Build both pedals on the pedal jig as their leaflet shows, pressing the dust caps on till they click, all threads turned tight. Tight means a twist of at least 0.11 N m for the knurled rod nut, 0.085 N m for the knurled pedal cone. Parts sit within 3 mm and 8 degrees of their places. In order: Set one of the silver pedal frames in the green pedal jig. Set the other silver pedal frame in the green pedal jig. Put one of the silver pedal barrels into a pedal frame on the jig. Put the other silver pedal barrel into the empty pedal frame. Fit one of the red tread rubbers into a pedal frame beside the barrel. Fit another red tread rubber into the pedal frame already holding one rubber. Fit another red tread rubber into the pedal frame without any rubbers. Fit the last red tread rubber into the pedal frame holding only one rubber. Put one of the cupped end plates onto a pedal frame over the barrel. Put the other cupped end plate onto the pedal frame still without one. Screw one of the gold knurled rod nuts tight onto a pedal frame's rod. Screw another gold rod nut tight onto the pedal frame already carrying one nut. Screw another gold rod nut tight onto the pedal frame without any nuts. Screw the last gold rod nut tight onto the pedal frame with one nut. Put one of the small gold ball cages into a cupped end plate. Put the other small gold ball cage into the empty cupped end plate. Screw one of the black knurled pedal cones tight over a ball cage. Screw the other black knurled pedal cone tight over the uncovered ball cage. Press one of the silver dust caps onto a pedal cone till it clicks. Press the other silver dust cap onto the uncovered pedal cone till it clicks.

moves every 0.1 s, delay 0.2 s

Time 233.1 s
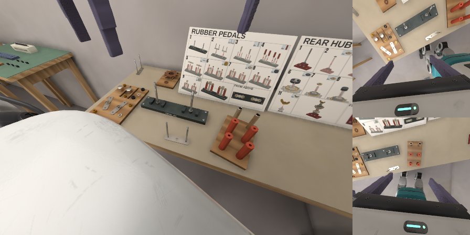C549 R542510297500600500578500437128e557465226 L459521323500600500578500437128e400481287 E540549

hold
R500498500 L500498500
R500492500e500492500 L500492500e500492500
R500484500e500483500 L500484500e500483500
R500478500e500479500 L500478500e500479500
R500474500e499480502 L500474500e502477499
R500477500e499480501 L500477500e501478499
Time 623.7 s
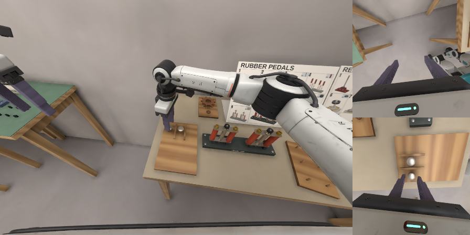C549 R494611338500600500469500405042e561540305 L387567319500600500598500481092e373506245 E499548

R501510500
R500508500
hold
hold
hold
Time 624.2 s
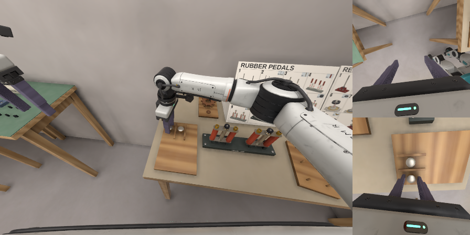C549 R494616338500600500469500405042e561543305 L387567319500600500598500481092e373506245 E499548

R500500500500500500460
R500500500500500500460
R500500500500500500460
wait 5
R500500500500500500471
hold
R500495500
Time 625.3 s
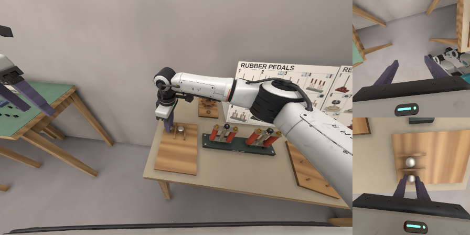C549 R494616338500600500469500405029e561543305 L387567319500600500598500481092e373506245 E499548

R501486500
R507477498
R516469495500501500500
R527464492
R538465489499502500500
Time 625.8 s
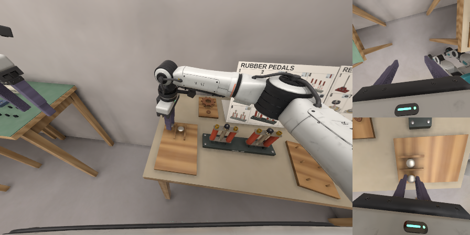C549 R496608337500600501469501405029e563540305 L387568319500600500598500481092e373506245 E499548

R545468487
R548472486499501500500
R549474486499501499500
R550476486499502499500
R550478485
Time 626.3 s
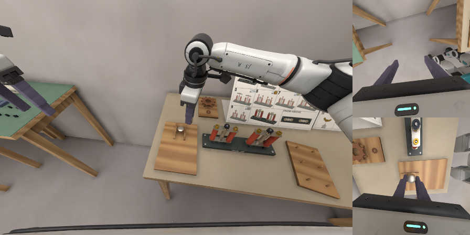C549 R519590331499600501466501406029e585532303 L387567319500600500598500481092e373506245 E499548

R551481485499501500500
R548486486499501499500
R541492488499502499500
R529499492
R516506496
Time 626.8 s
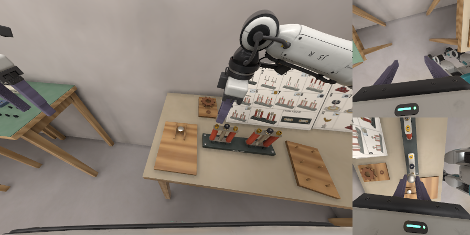C549 R546580324500600501463501407029e609528291 L387567319500600500598500481092e373506245 E499548

R507509498
R502506500
R500503500
hold
R500501500
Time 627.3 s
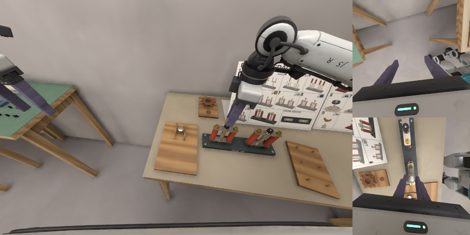C549 R552582322500600500463500407029e616530285 L387567319500600500598500481092e373506245 E499548

hold
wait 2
R499502500
R499504500
R499506500
R500508500
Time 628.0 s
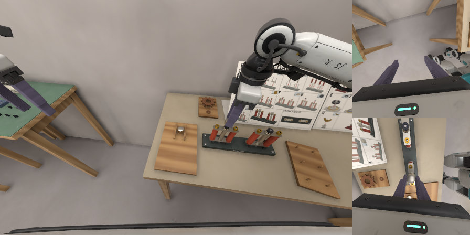C549 R552583322500600500463500407029e616530285 L387567319500600500598500481092e373506245 E499548

R500510500
R500511500
R500510499
R500507500
R500504500
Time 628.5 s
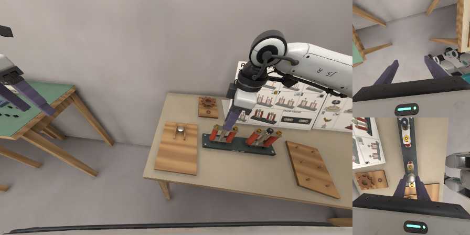C549 R552589322500600500463500407029e616533285 L387567319500600500598500481092e373506245 E499548

hold
R501503500
hold
R501503500499500500510
R501501500
R501500500
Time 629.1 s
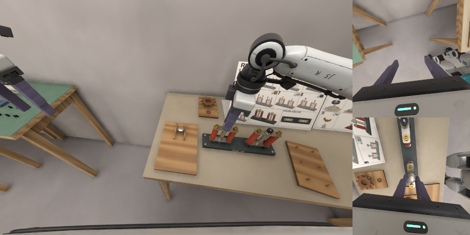C549 R552589322500600501463501407029e616533285 L387568319500600500598500481092e373506245 E499548

R501499500
R501498500
R500495500
R500492500
R499491500
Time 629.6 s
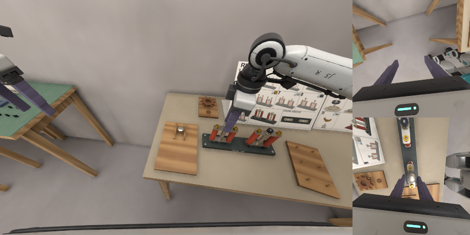C549 R552589322500600500463500407039e616533285 L387567319500600500598500481092e373506245 E499548

R499491500
hold
hold
R500500500
hold
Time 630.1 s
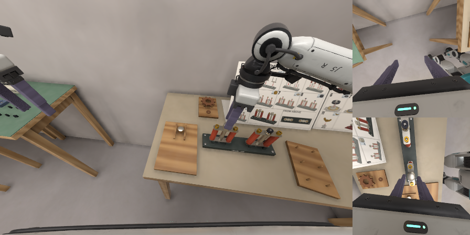C549 R552585322500600500463500407039e616531286 L387567319500600500598500481092e373506245 E499548

R500500500500500500475
hold
hold
hold
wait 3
R500502500
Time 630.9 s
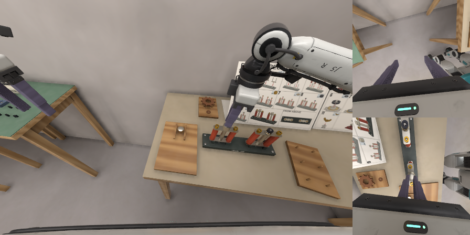C549 R552585322500600500463500407014e616531286 L387567319500600500598500481092e373506245 E499548

R500505500
R500505500
R500504500
hold
hold
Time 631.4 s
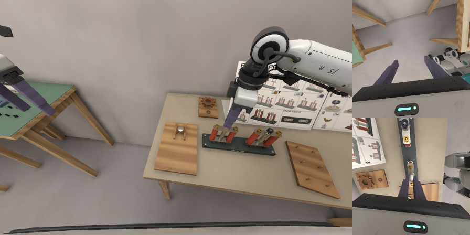C549 R552587322500600500463500407014e616532286 L387567319500600500598500481092e373506245 E499548

R500504500
R500507500
R501510500
R501512500
R500514500
R500515500
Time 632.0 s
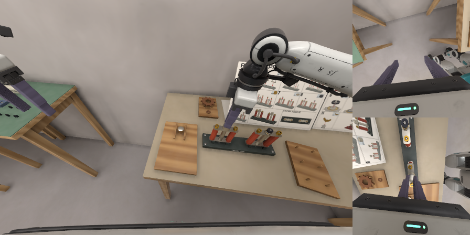C549 R552587322500600500463500407014e616532286 L387567319500600500598500481092e373506246 E499548

R501516500
R501515500
R501512500
R500508500
R500505500
R500502500
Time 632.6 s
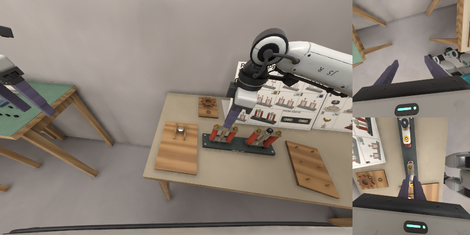C549 R552587322500600500463500407014e616532286 L387568319500600500598500481092e373507246 E499548

hold
hold
R500494500500500500528
R498487501
R488488504500498500500
R477496507500495500500
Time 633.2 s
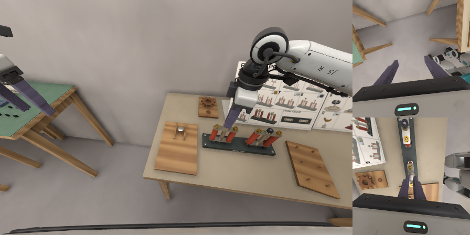C549 R552585322500600500463500407014e615531286 L387567319500600500598500481092e373506245 E499548

R465507512500494500500e474497520
R457516515501493500500e465500524
R453521516501493500500e461508524
R452524516500493501500e459511522
R454527515500493501500
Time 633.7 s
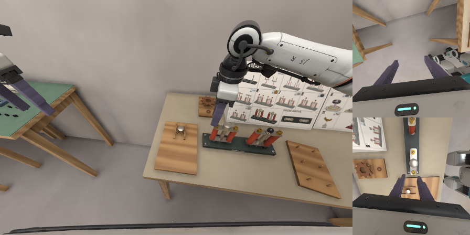C549 R537586327501600500471500404042e603530295 L387567319500600500598500481092e373506245 E499548

R456529515501493500500
R462528513501494500500
R470527510501494501500
R482523507501496501500
R493519503
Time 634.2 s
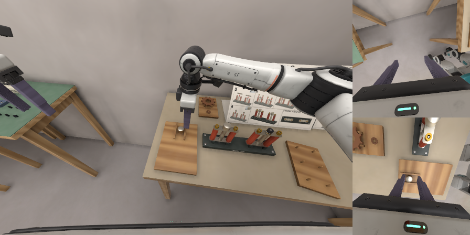C549 R512601334501600499484499401042e580537304 L387567319500600500598500481092e373506245 E499548

R498511501
R500505500
hold
hold
hold
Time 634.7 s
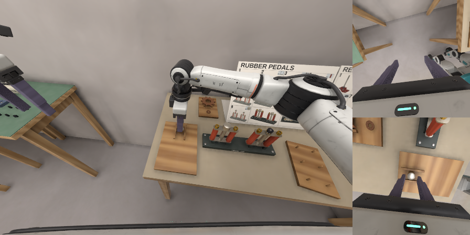C549 R507609336500600500487500401042e575541304 L387567319500600500598500481092e373506245 E499548

R500504500
R500508500500499500500
R501511500
R500512500
R500511500
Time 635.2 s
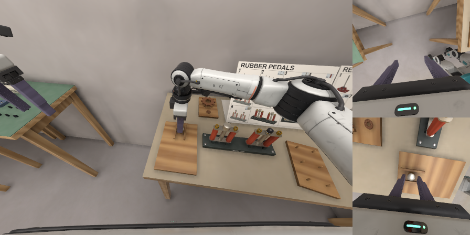C549 R507612336500600500488500401042e575542304 L387567319500600500598500481092e373506245 E499548

R500507500
R500503500
R500501500
hold
hold
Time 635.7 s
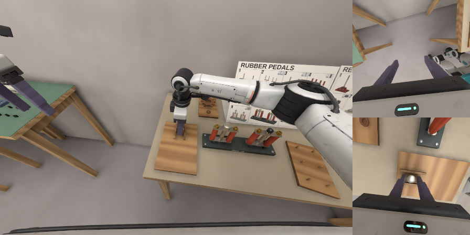C549 R507616336500600500488500401042e575544304 L387567319500600500598500481092e373506245 E499548

R500500500500500500460
R500500500500500500460
R500500500500500500460
hold
R500500500500500500490
R500500500500500500490
R500495500500500500490
R501486500
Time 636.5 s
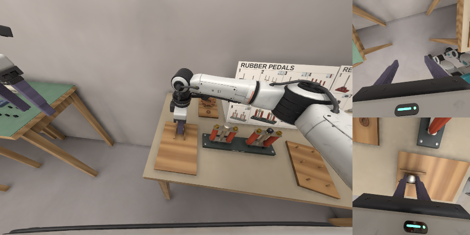C549 R507616336500600500488500401029e575544304 L387567319500600500598500481092e373506245 E499548

R508478502500502500500
R520474506500504500500
R534473509500506500500
R544473510500508500500
R550476508499509500500
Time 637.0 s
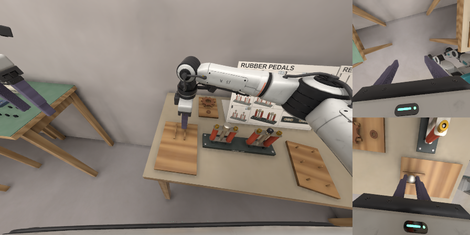C549 R514605338500600501484501401029e579540304 L387567319500600500598500481092e373506245 E499548

R552479505499509500500
R553480502500508499500
R553481497500508499500
R554483492499509500500
R553484488499509500500
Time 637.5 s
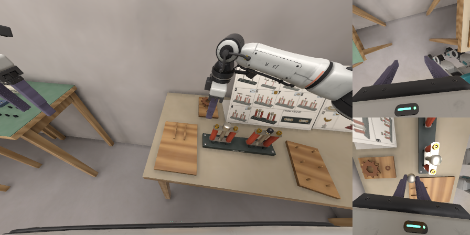C549 R542593341500600501468500405029e599534297 L387567319500600500598500481092e373506245 E499548

R552485483500509499500
R550486479500509499500
R548487474499509500500
R546488470499509500500
R542491469499508499500
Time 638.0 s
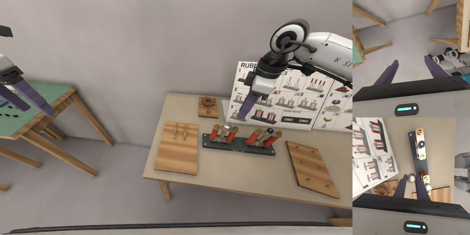C549 R571584333500600501452501412029e621531281 L387567319500600500598500481092e373506245 E499548

R534493471499507500500
R525498478499506500500
R515503486
R507505493
R502505498
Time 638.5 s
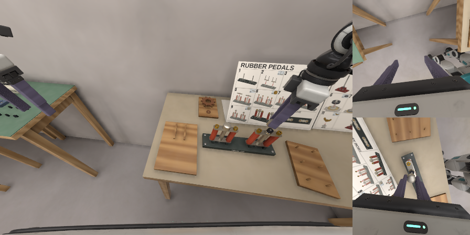C549 R590581318500600500440500420029e634531261 L387567319500600500598500481092e373506245 E499548

hold
R500501501500501500500
R500501501
hold
hold
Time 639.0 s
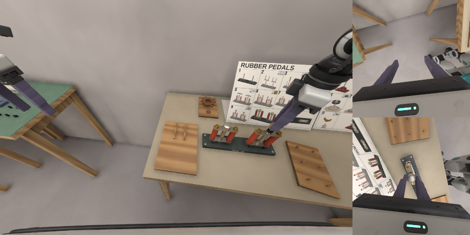C549 R592582317500600500440500420029e635531258 L387567319500600500598500481092e373506245 E499548

hold
R500502500
R500504500
R500506500
R500508500
R500510500
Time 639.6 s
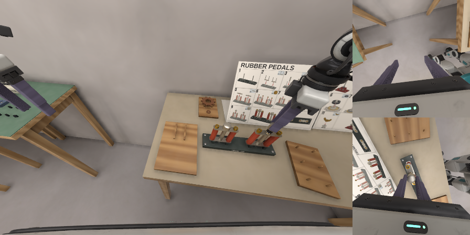C549 R592584317500600500440500420029e635532258 L387567319500600500598500481092e373506245 E499548

R500511500
R500509500
R500507500
hold
R501503500
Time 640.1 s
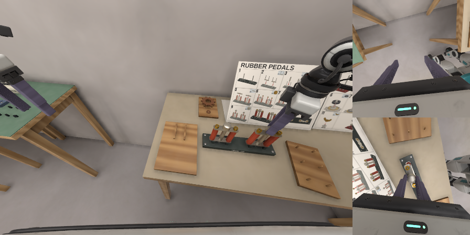C549 R592589317500600500440500420029e636533258 L387567319500600500598500481092e373506245 E499548

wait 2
R501501500500500500510
R501500500
hold
R500499500
R500495500
R500492500e499495501
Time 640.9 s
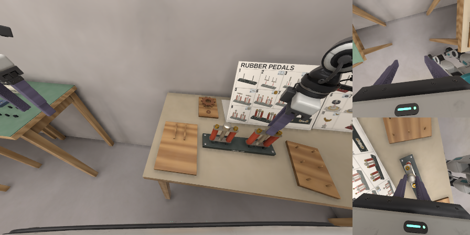C549 R592589317500600500440500420029e635533257 L387567319500600500598500481092e373506245 E499548

R500491500e499495501
R500492500e498496502
hold
hold
R500500500
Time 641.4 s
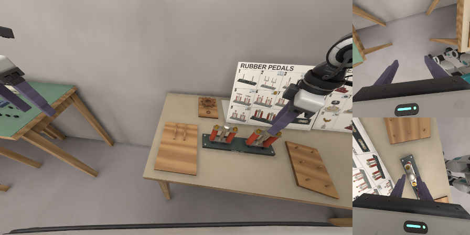C549 R592586317500600500440500420039e635532258 L387568319500600500598500481092e373507245 E499548

hold
R500500500500500500475
hold
hold
hold
hold
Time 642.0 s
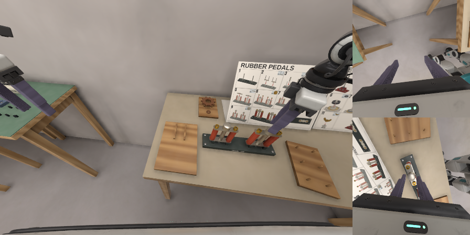C549 R592585317500600500440500420023e635531258 L387567319500600500598500481092e373506245 E499548

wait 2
R500502500
R500505500
R500505500
R500503500
R500502500
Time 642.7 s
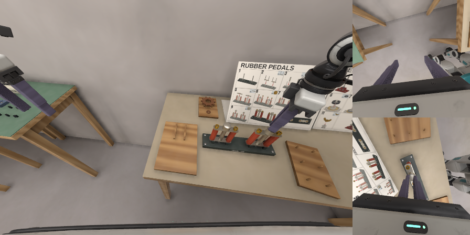C549 R592586317500600500440500420014e635532258 L387567319500600500598500481092e373506245 E499548

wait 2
R500504500
R500507500
R500510500
R500512500
R500514500
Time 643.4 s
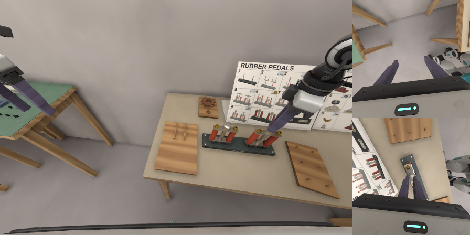C549 R592587318500600501440501420014e636532258 L387568319500600500598500481092e373506246 E499548

R500515500
R500516500
R500515500
R500512500
R500508500
R500505500
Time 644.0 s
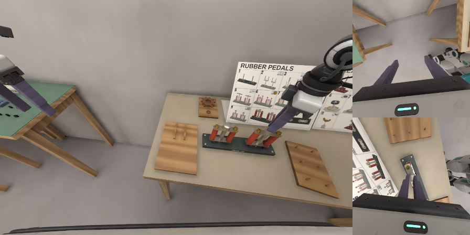C549 R592587318500600501440501420014e636532258 L387568319500600500598500481092e373507246 E499548

R500502500
R500501500
hold
hold
R500488500500500500540
R500473499500500500540
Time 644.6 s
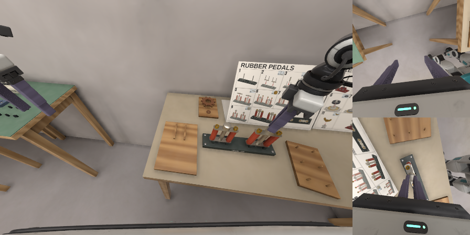C549 R592587317500600500440500420014e635532258 L387567319500600500598500481092e373506245 E499548

R499459494500500500540
R498454489500500500540
R498462489500499500540
R499474491499500500526
R500487495499500500500
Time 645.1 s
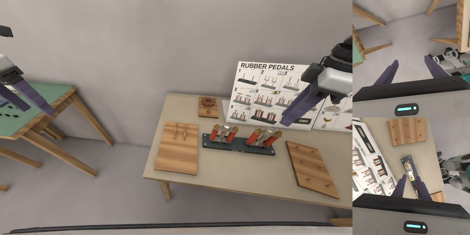C549 R591567314500600501440500420054e635528259 L387567319500600500598500481092e373506245 E499548

hold
hold
hold
hold
hold
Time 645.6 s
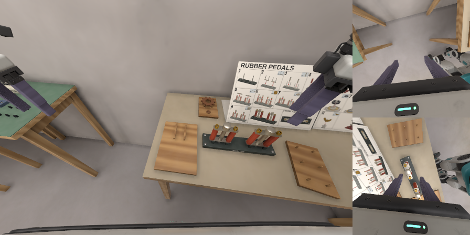C549 R591563312500600500440500420060e634527259 L387567319500600500598500481092e373506245 E499548

hold
hold
hold
hold
hold
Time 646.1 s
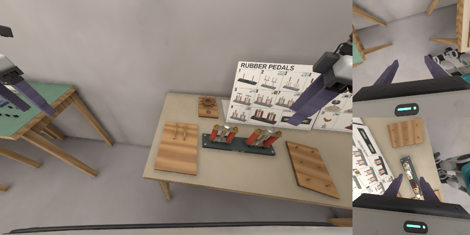C549 R591564312500600500440500420060e634527259 L387567319500600500598500481092e373506245 E499548

done
